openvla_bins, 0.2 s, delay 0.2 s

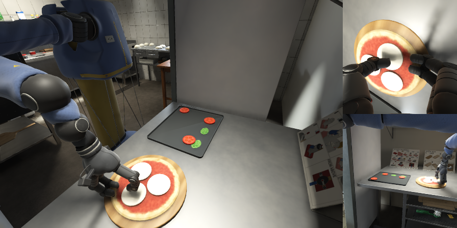R -160 251 511, 34 83 44, -92 22 31, 43, tips 0 -33 158, 15 32 160, -15 32 160. Base. Camera 516, -4 -85 -52

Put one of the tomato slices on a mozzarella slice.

140 103 129 123 145 112 57 128 126 127 128 128 128 128 128 128 128 128 128
